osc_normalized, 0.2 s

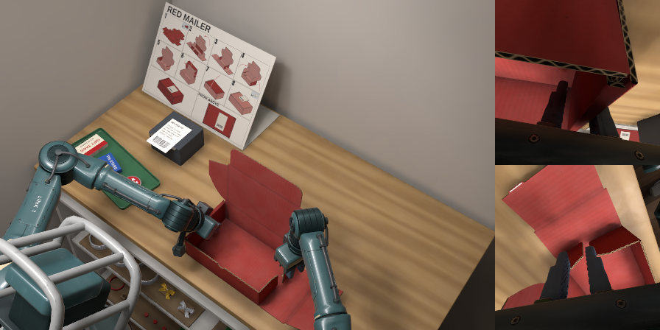R 527 -165 897, 1 7 -100, -96 30 1, 21. L 545 113 821, 58 4 -81, 1 100 5, 26. Base. Camera -123 -514 2141, 51 39 -76, 62 -78 1

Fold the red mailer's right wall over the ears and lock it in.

[0.000, -0.099, 0.002, 0.059, 0.003, -0.212, 0.67, 0.000, 0.000, 0.000, 0.000, 0.000, 0.000, 0.53, 0.000, 0.000, 0.000]
